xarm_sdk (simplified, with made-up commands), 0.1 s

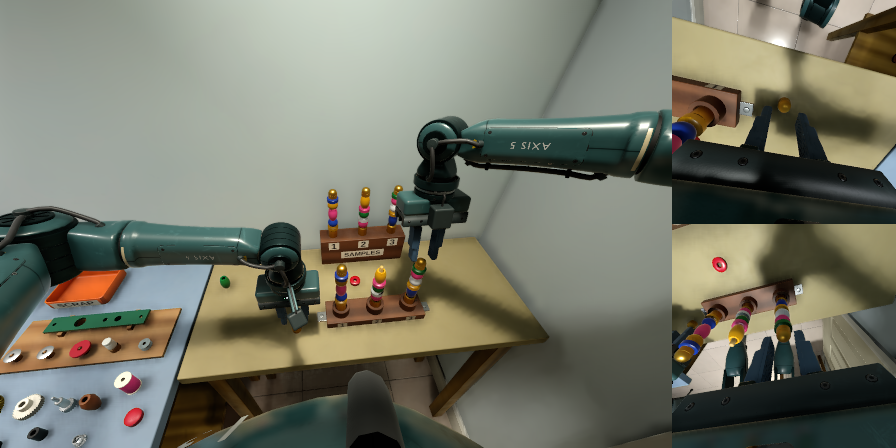R 460 -121 970, -20 -4 -98, 21 -98 0, 28. L 380 124 833, 0 0 -100, -21 98 0, 33. Base. Camera 113 9 1329, 75 8 -65, 11 -99 0
right.set_servo_cartesian([460.2, -121.0, 970.3, -179.9, 11.9, 12.4])
right.set_gripper_position(216)
left.set_servo_cartesian([380.0, 124.2, 833.4, 179.9, 0.0, -167.7])
left.set_gripper_position(251)
base.move(0.0, 0.0, 0.0)

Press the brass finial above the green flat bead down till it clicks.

right.set_servo_cartesian([460.2, -121.0, 969.3, -180.0, 11.9, 12.4])
left.set_servo_cartesian([379.8, 124.3, 832.9, 179.9, 0.0, -167.7])
base.move(0.1, 0.1, 0.0)
